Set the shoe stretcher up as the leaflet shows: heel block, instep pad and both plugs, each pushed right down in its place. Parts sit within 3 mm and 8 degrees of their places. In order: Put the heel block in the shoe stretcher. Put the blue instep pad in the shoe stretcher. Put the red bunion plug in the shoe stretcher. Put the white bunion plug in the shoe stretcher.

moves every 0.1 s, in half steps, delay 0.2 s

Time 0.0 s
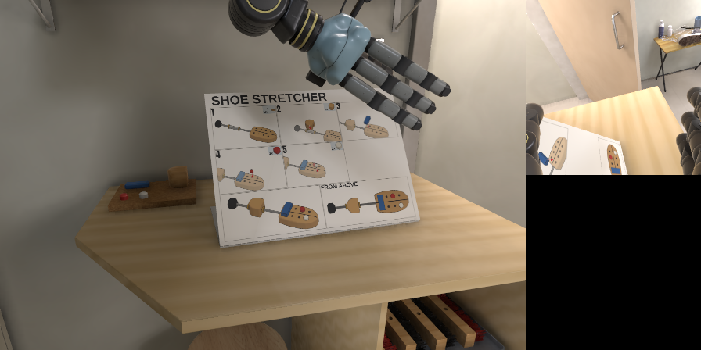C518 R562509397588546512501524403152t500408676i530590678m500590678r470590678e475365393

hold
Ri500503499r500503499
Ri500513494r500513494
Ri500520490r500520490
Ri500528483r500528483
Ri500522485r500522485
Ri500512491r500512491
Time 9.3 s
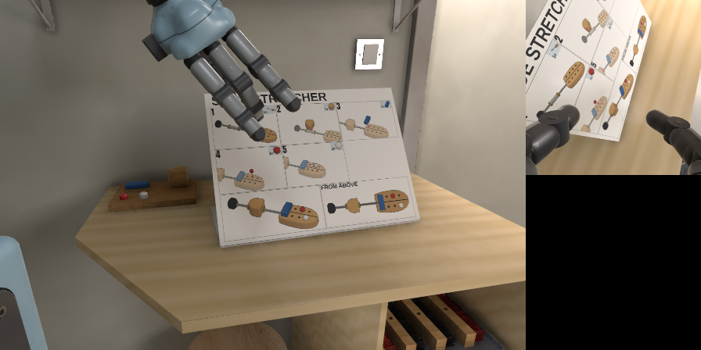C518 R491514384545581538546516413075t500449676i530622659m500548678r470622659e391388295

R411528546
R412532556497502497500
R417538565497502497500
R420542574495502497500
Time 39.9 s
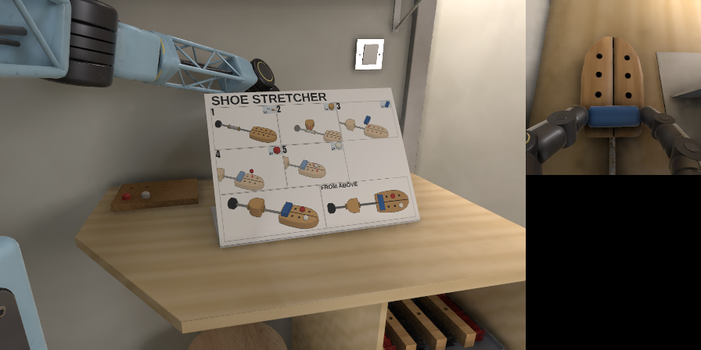C518 R538565468559581501514491401066t500454676i530625657m500543686r470625657e437491370

Rt500502499m500505498
Rt500505500m500505498
Rt500505500m500505498
Rm500505498
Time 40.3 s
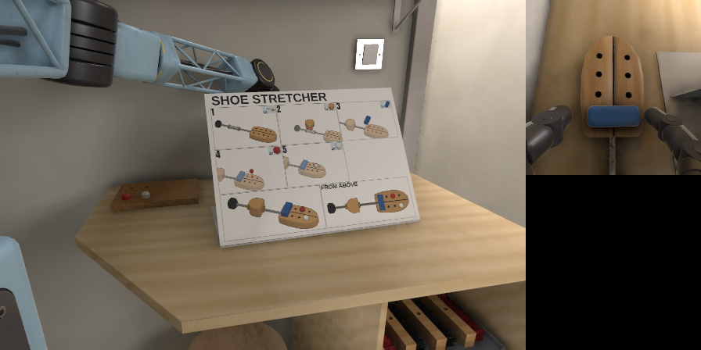C518 R538565468559581501514491401082t500442675i530625657m500548684r470625657e437491370

Rm500505498
Rm500505498
Rm500505498
Rm500504498
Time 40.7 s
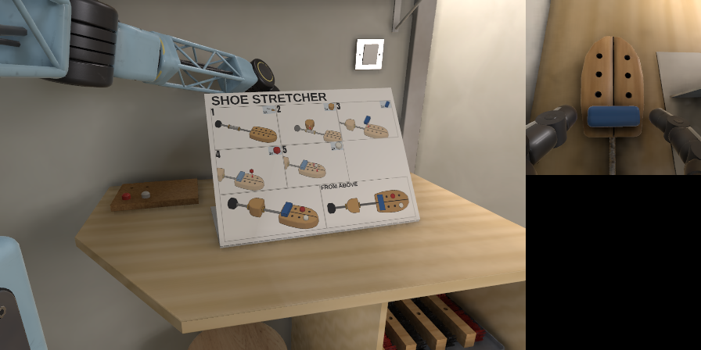C518 R538565468559581501514491401084t500447675i530625657m500553682r470625657e437491370

Rm500502498
R500490500t500504500m500502498
R500476500t500507496m500498499
R491458497499498498500t500510491m500494500
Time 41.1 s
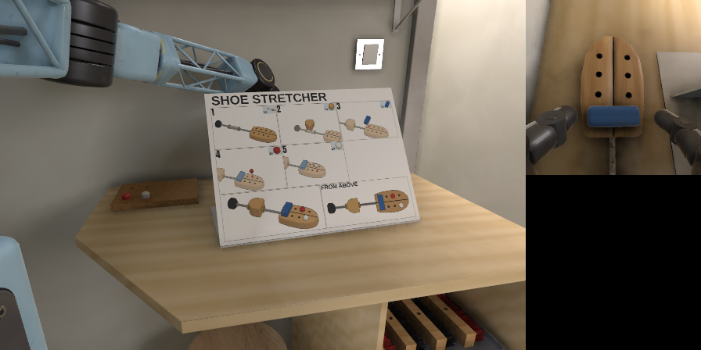C518 R538565468559581501514491401088t500447675i530625657m500558679r470625657e437491370

R474448489498494499500t500511486m500491500
R446452481494488500500t500509488m500489499
R418466471487484500500t500503494m500489493
R398482468485480498500m500489488
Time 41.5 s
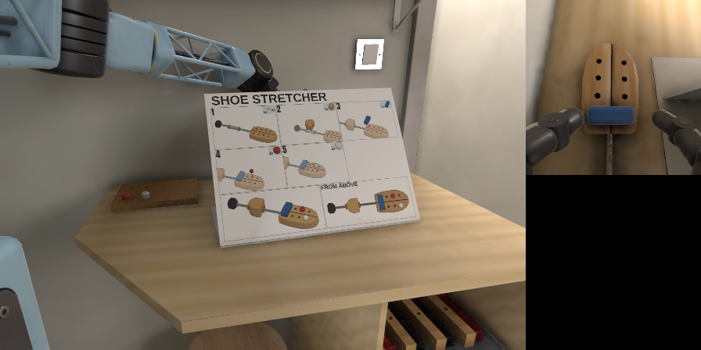C518 R537558468559580502516491402073t500457668i530625657m500553678r470625657e433486370

R386490470487478498500t500499501m500489485
R382494475491478497500m500496493e385470459
R379496480493478498500t500500499m500497494
R379496486496478499500t500501498
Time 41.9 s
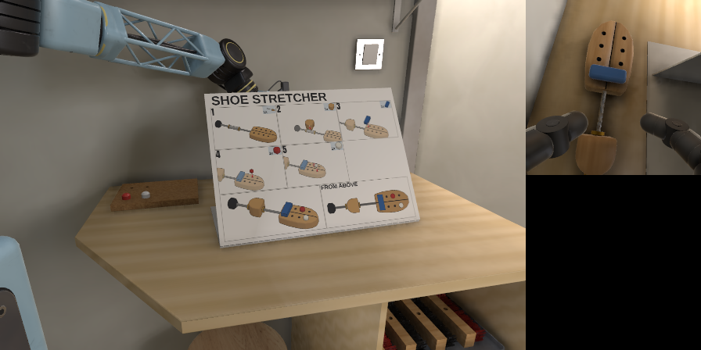C518 R515553461560580505531483406052t500461662i530625657m500536664r470625657e406478363

R379498488498480501500t500502497
R379500488501480502500t500501503i500499501m500496499r500499501
R381502486501482504500t500499501i500501500m500500499r500501500
R382504482502482508500t500500501i500500501m500499499r500500501
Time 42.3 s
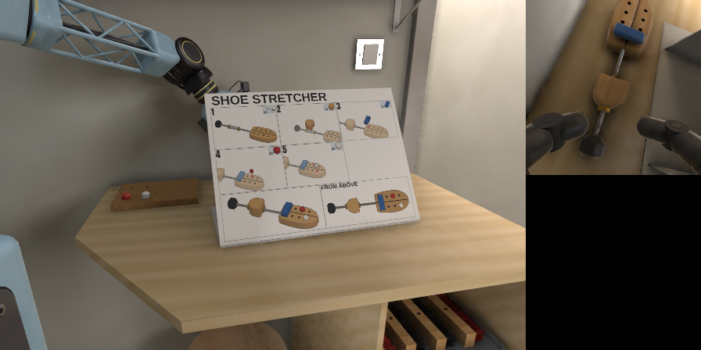C518 R494553458559580511543481412049t500462659i530625657m500535661r470625657e392473356

R383506479505484509500t500501497i500500499m500502499r500500499
R385508472505484511500i500499500m500501500r500499500
R385514466505486511500i500501499r500501499
R388514461504486513500
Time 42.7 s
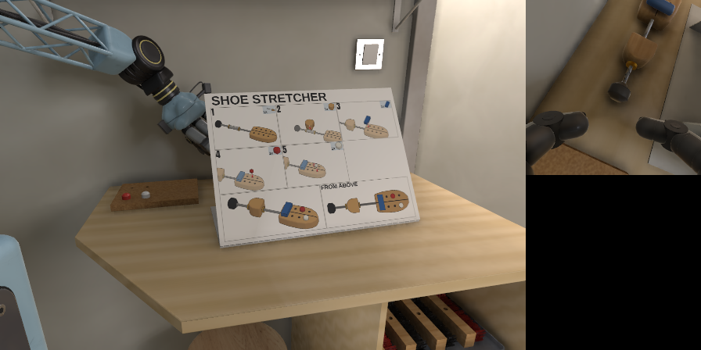C518 R468554454553582522556486418048t500463659i530624657m500534660r470624657e373465342

R391516456502488514500
R396516454502488514500
R400518451500488513500
R408514453500490513500
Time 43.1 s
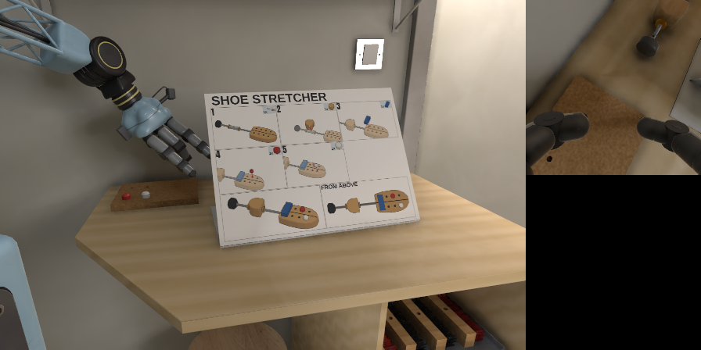C518 R448556447544585528564492423048t500464658i530625656m500534660r470625656e365458332

R418512456499492511500
R430510463498492509500
R440508468498494507500
R453506475497494505500
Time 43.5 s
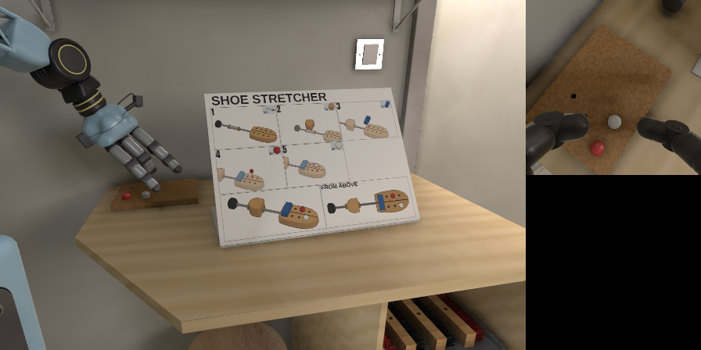C518 R429560438535588532569498428048t500464658i530625657m500534660r470625657e359449322

R464506477497496505500
R475502487
hold
hold
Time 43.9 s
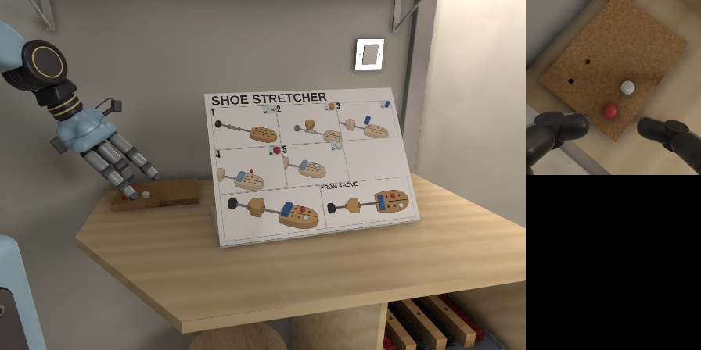C518 R418561432531590532573500431048t500464658i530625657m500534660r470625657e356446316

hold
hold
R506512505t500501500m500498500
R512524511500498500500t500504500m500495500
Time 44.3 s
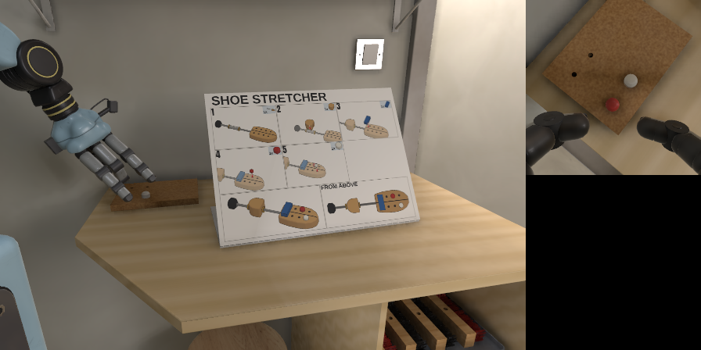C518 R417561432530590532572500431048t500464658i530625657m500534660r470625657e355445315

R517538514t500508500m500492500
R517540514t500510500m500490500
R511540507t500511500m500489500
R507536504t500510500m500488500
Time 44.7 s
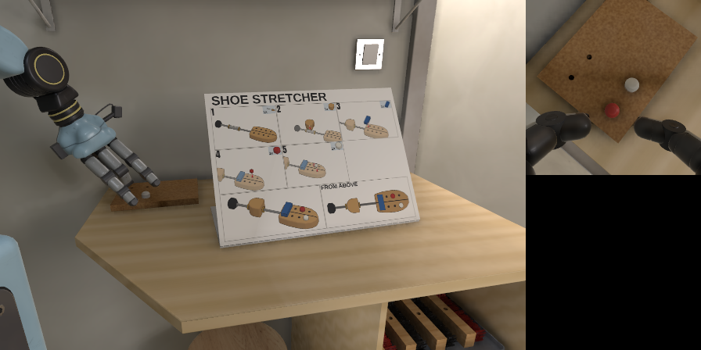C518 R419565433530590532573500432040t500467658i530625657m500530660r470625657e357447319

R502528501t500509500m500489500
R501518502t500507500m500495500
R500508500t500497500
Rt500498498i500498502m500496498r500498502
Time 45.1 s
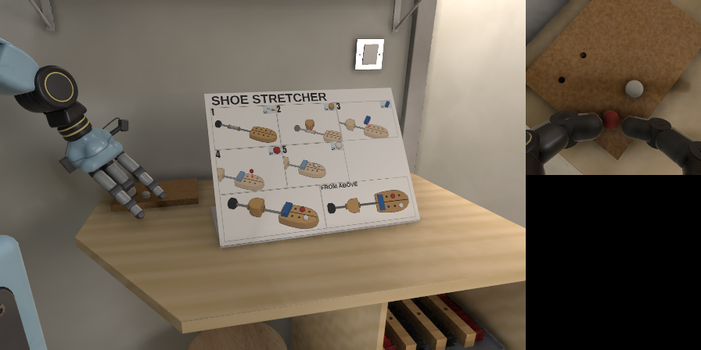C518 R420573435530590532573500432015t500478658i530625657m500517660r470625657e358451322

R502504499t500499498i500494505m500493497r500494505
Rt500500499i500493506m500495498r500493506
Rt500503499i500493506m500495499r500493506
Ri500494505r500494505
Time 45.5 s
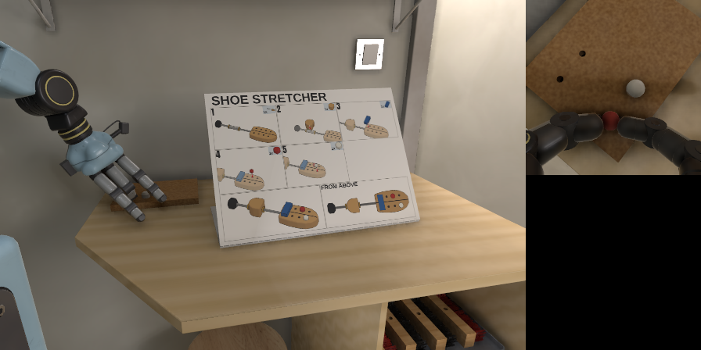C518 R421574435530590532573500432013t500477657i530621660m500513659r470621660e358452322

Ri500494504r500494504
hold
hold
R500500500
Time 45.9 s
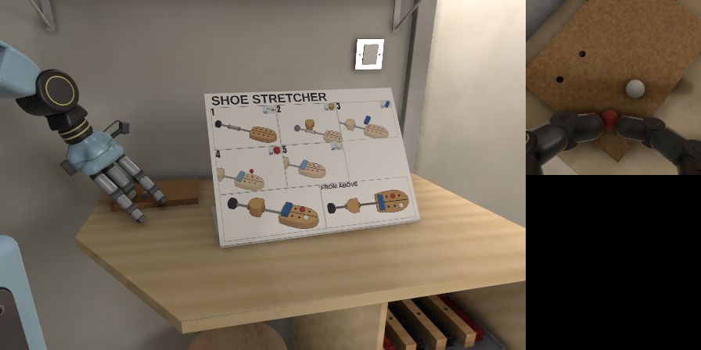C518 R420574435530590532573500432012t500477658i530613666m500513660r470613666e358452322

R500494500
R500486500
R500476500t500504499i500499501m500494498r500499501
R502470501t500505499i500498502m500493497r500498502
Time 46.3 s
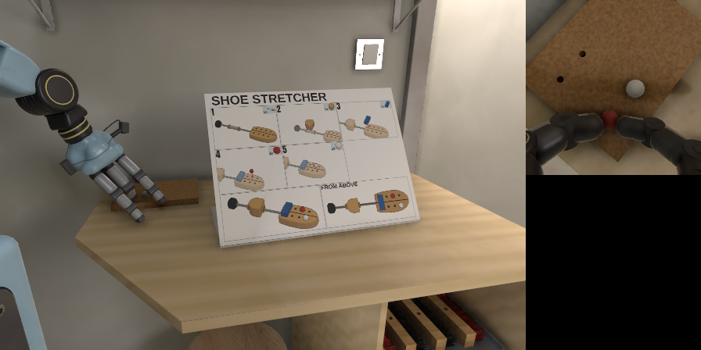C518 R420573435530590532573500432012t500478658i530612666m500513660r470612666e358451322

R506466505t500506498i500496503m500492496r500496503
R513466509i500495503m500491495r500495503
R527468519501500498500t500507497i500495503m500490495r500495503
R543472531505500496500i500494503m500489494r500494503
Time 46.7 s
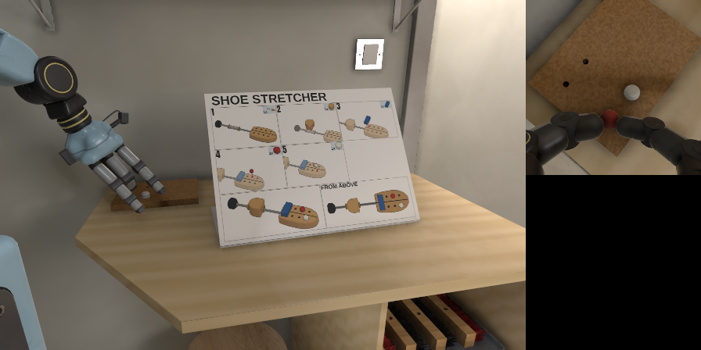C518 R421566435530590532573500432012t500478658i530609669m500513661r470609669e359448321

R560478547506502494500t500508496i500493504r500493504
R574484553506502494500i500492504r500492504
R589490552506502492500t500507496i500493504r500493504
R601490549505504490500i500494503r500494503
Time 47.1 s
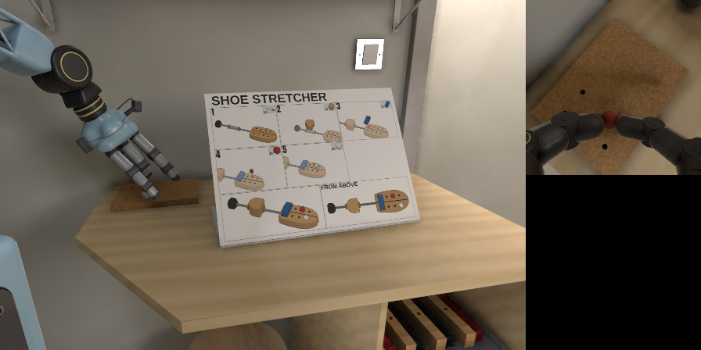C518 R432562444533588535572500431011t500478659i530601673m500513661r470601673e363449327

R608490540502504487500
R609490536500504485500t500507497
R610490532498504486500
R613490528498506486500
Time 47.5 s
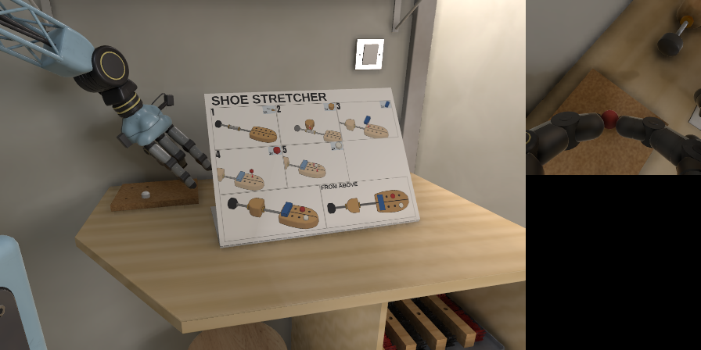C518 R453560453541584535571495429011t500478659i530596676m500513661r470596676e371455337

R614490524496506487500
R614492524494506487500t500506497i500499500m500490495r500499500
R614490524495506489500
R614492524493504492500
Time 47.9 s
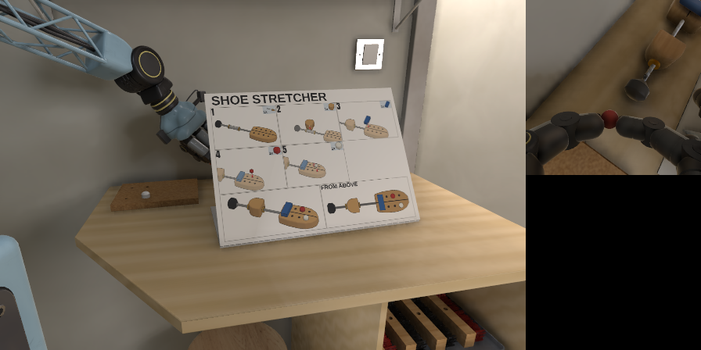C518 R476558458550581531567487427011t500478659i530595676m500513661r470595676e380462347

R614492526494504494500
R614492526494506495500
R614496526496506499500m500491495
R613494528496506501500
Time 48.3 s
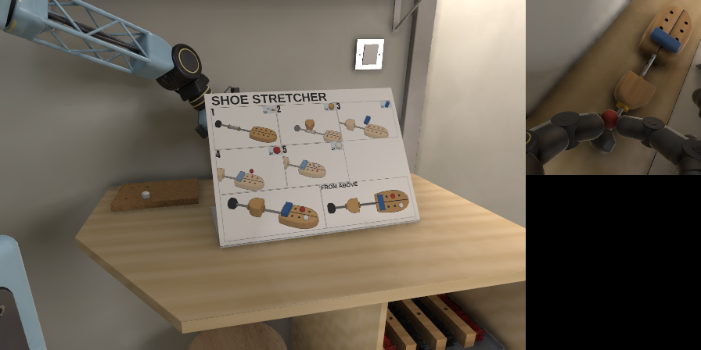C518 R498556463555580524563480425011t500478659i530594676m500513661r470594676e395468357

R615496528497506503500
R613500528497506505500
R607502528500506508500
R599506524503506510500
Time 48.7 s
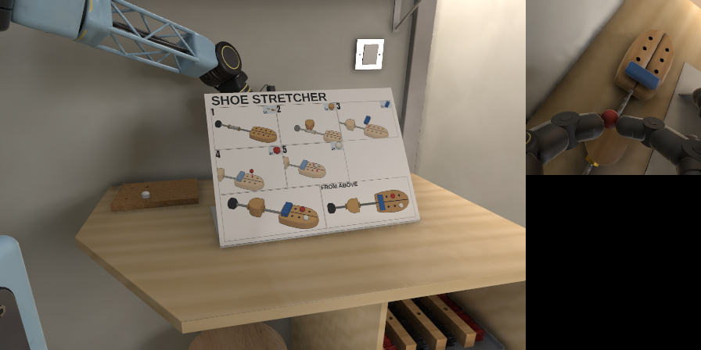C518 R518556468555581520560478423011t500478659i530594676m500513661r470594676e410471363

R592510520504506513500
R584512516507506515500
R575512513509504516500
R562516506510504518500
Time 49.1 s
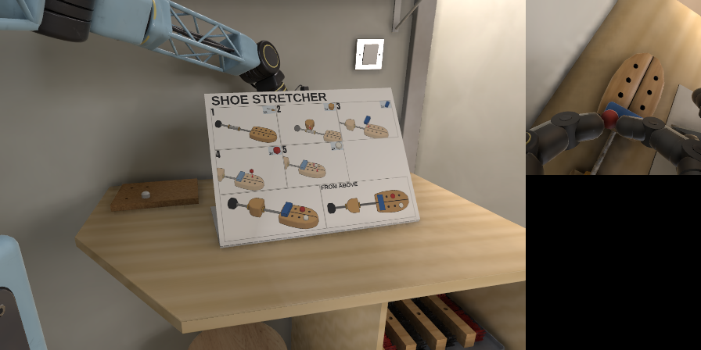C518 R537557473549585518558483420011t500478659i530594676m500513661r470594676e433474369

R549516502511504515500
R539518499510504514500
R526514496509504510500
R518512497507502508500
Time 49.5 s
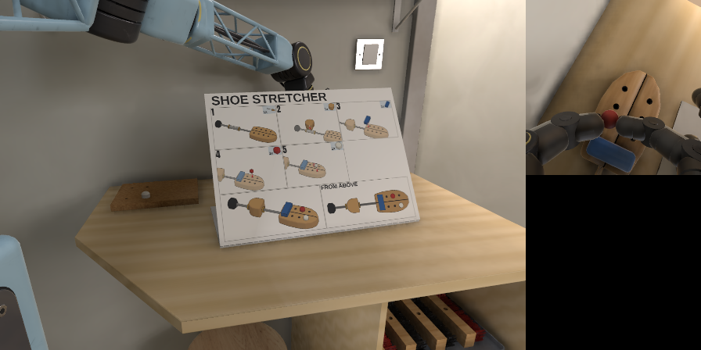C518 R549561474541589521556494418011t500478659i530594676m500513661r470594676e451475371

R510506497
hold
hold
hold
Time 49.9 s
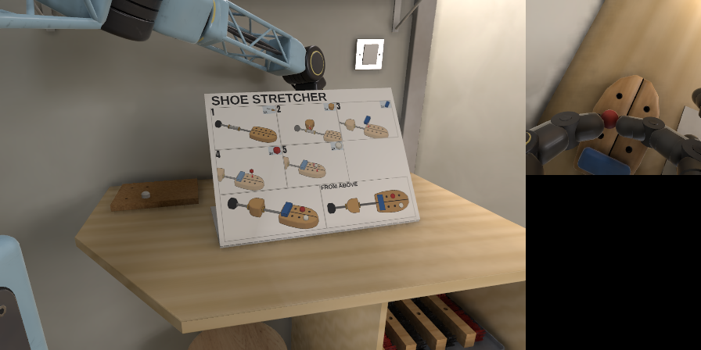C518 R553563474537590524556500417011t500478659i530594676m500513661r470594676e456474370

R500502500
R502506499
R502510501
R502512501
R500512500
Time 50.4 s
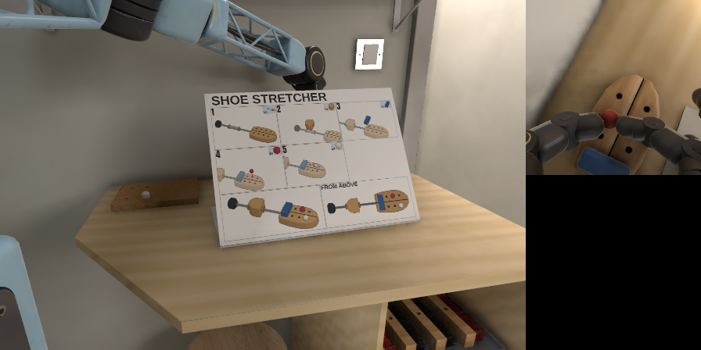C518 R553563474537590524556500417011t500478659i530594676m500513661r470594676e456474370

R500510500
R500510500
R500510500
R500510500
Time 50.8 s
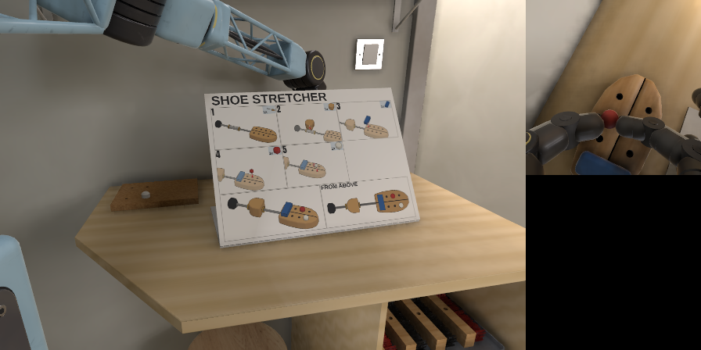C518 R553566474537590524556500417011t500478659i530594676m500513661r470594676e457476370

R500510500
R500510500
R499510498
R499508498
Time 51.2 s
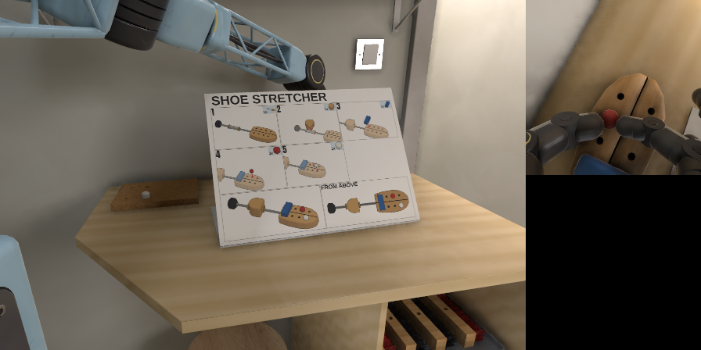C518 R553568474537590524556500417011t500478659i530594676m500513661r470594676e457477371

hold
R500500500m500489494
hold
hold
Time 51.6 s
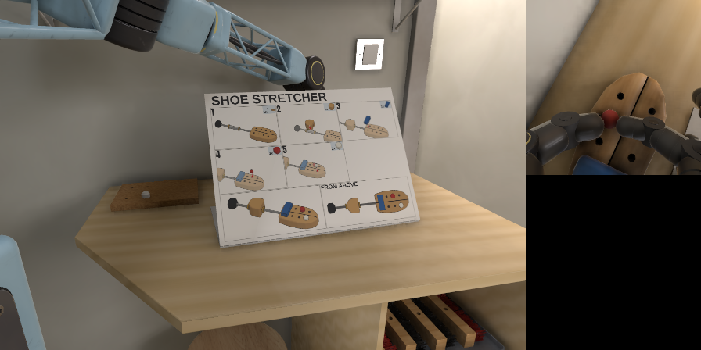C518 R553568474537590524556500417011t500478658i530594676m500513661r470594676e457477371

hold
hold
hold
R500502500t500504498m500494497
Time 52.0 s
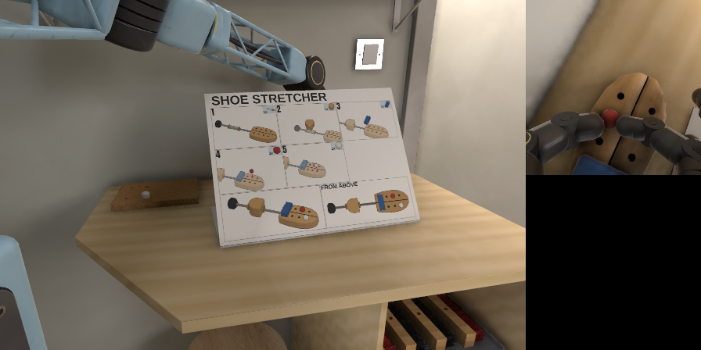C518 R553568474537590524556500417011t500478659i530594676m500513661r470594676e457477371

Rt500501500m500499500
Rt500499500m500501500
hold
R500500500t500498500m500502500
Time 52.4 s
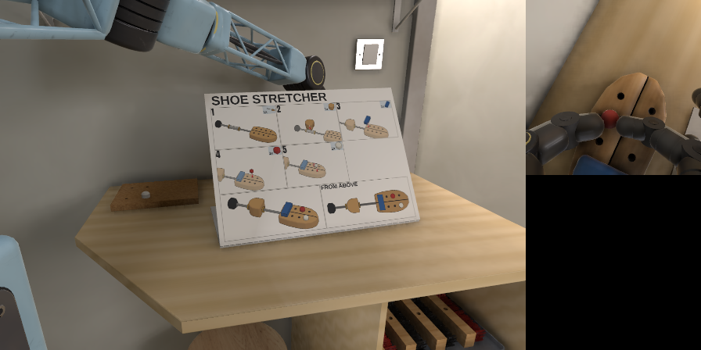C518 R553568474537590524556500417012t500478659i530594676m500513661r470594676e457477371

R502494499t500498500
R502480499t500495500m500505500
R499466498t500493500i500513493m500510500r500513493
R491452497494498495500t500491499i500517491m500512499r500517491
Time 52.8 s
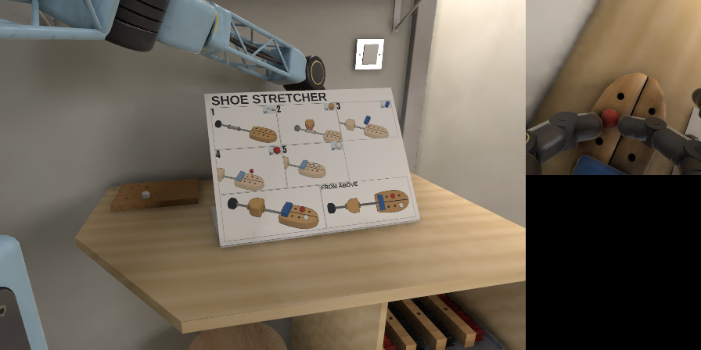C518 R553568474537590524556500417015t500476659i530594676m500515661r470594676e457477371

R483446493488496489500t500490501i500521487m500512500r500521487
R474456489482494482500t500490503i500517488m500512499r500517488
R462470486477492478500t500493503i500513491r500513491
R438482481478494475500t500497501i500508494r500508494
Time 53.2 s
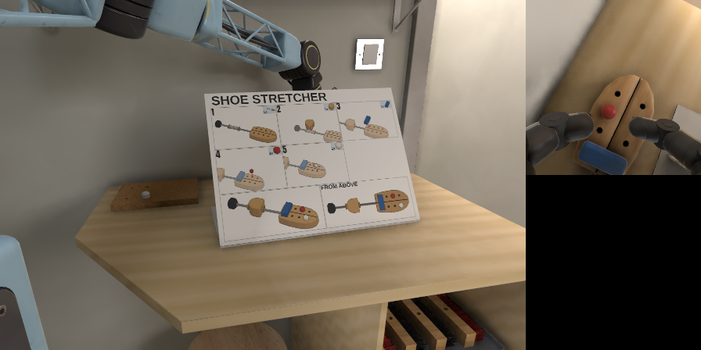C518 R550557473542589520557491419041t500465659i530616664m500530660r470616664e451473370

R410486479480498475500t500500498i500504497m500502500r500504497
R391486477488504481500t500501497
R384486477494508487500t500501498i500503497r500503497
R388490475500512492500i500502498r500502498
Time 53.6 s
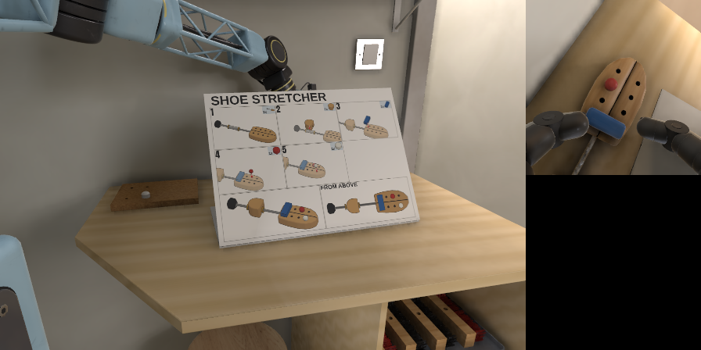C518 R535554468555583510556472422048t500463659i530623658m500534660r470623659e431476369

R386492476503512495500
R386496474504514499500
R386496474504514501500
R387500472503516503500r500503497
